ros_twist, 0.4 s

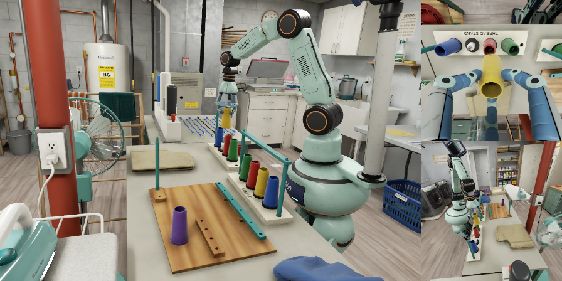R 240 -386 261, 0 1 -100, 48 88 1, 34, tips 0 -26 146, 22 12 146, -21 13 147. Base. Camera 683 919 525, -26 -92 -29, -97 25 5

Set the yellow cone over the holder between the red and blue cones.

twist: {linear: {x: -0.040, y: -0.170, z: -0.083}, angular: {x: 0.00, y: 0.00, z: 0.00}}
gripper: {position: 0.020}
thumb: {thumb_x: 0.000, thumb_y: 0.000, thumb_z: 0.000}
index: {index_x: -0.001, index_y: 0.003, index_z: 0.000}
middle: {middle_x: 0.000, middle_y: 0.000, middle_z: 0.000}
cmd_vel: {linear: {x: 0.000, y: 0.000}, angular: {z: 0.000}}
